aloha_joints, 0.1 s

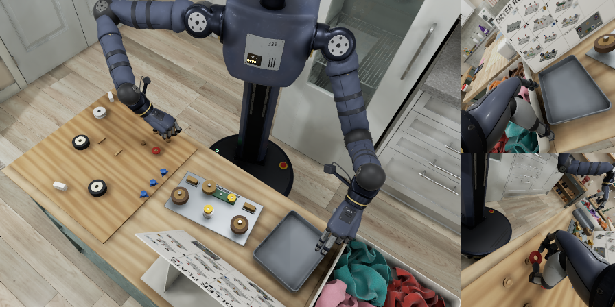R joints 23 87 -48 122 111 -53 -72, 325 -291 51, 0 0 -100, 0 100 0, 14, tips 17 26 107, 18 66 108, 6 44 68, -10 42 60, -21 40 55. L joints 33 28 -3 95 39 -90 -10, 599 310 119, 0 0 -100, -94 33 0, 96, tips 15 12 123, 24 -105 124, 6 -106 125, -10 -40 66, -21 -39 60. Torso joints 711. Base. Camera 1061 75 1075, -57 -9 -82, -23 97 5
[0.573, 0.487, -0.058, 1.664, 0.682, -1.565, -0.174, 1.00, 0.015, 0.012, 0.123, 0.024, -0.105, 0.124, 0.006, -0.106, 0.125, -0.010, -0.040, 0.066, -0.021, -0.039, 0.060, 0.396, 1.512, -0.834, 2.125, 1.934, -0.927, -1.252, 0.14, 0.017, 0.026, 0.107, 0.018, 0.066, 0.108, 0.006, 0.044, 0.068, -0.010, 0.042, 0.060, -0.021, 0.040, 0.055, 0.711, 0.000, 0.000, 0.000]

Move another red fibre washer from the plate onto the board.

[0.574, 0.487, -0.058, 1.663, 0.682, -1.565, -0.175, 1.00, 0.015, 0.012, 0.123, 0.024, -0.106, 0.124, 0.006, -0.106, 0.125, -0.010, -0.041, 0.067, -0.022, -0.039, 0.059, 0.389, 1.494, -0.840, 2.114, 1.917, -0.922, -1.253, 0.10, 0.017, 0.028, 0.106, 0.018, 0.062, 0.106, 0.006, 0.044, 0.067, -0.010, 0.042, 0.060, -0.021, 0.040, 0.055, 0.711, 0.000, 0.000, 0.000]
